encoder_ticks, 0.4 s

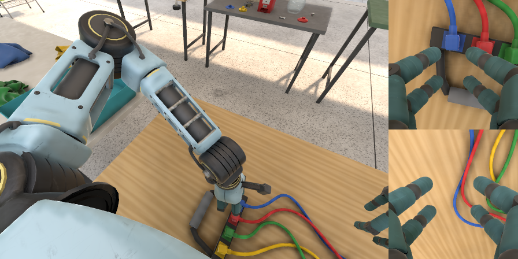R joints 91 73 -92 126 90 -90 -107, 383 -266 162, 0 0 -100, -94 34 0, 42, tips 19 -29 131, 19 29 131, -19 29 131, -19 -29 131. L joints 102 29 -120 134 -111 54 -59, 307 20 81, 11 -24 -96, -98 -20 -7, 25, tips 19 21 131, 19 -21 131, -19 -20 131, -19 20 131. Torso joints 716. Base. Camera 118 37 590, 53 31 -79, 51 -86 0
3085,2883,1007,3486,3071,1029,830,42,19,-29,131,19,29,131,-19,29,131,-19,-29,131,3209,2380,687,3571,785,2666,1376,25,19,21,131,19,-21,131,-19,-20,131,-19,20,131,716,0,0,2048

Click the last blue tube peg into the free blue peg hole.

3085,2883,1006,3486,3070,1029,830,42,19,-29,131,19,29,131,-19,28,131,-19,-28,131,3227,2387,702,3580,816,2674,1365,35,18,27,131,19,-27,131,-19,-27,131,-19,27,131,717,0,0,2048
